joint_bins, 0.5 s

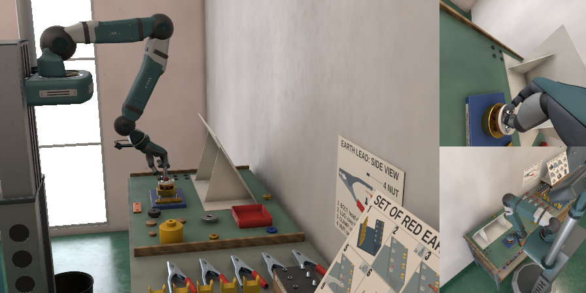R joints -11 77 132 -70 -29, 378 61 96, 18 -27 -95, 82 57 0, 3, tips 15 34 124, 16 60 125, 7 44 65. Torso joints 903. Base. Camera 237 -1801 685, 18 95 -25, 98 -19 -1

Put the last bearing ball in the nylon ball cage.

128 128 128 128 128 19 128 126 128 128 130 128 128 128 128 128 128 128 128
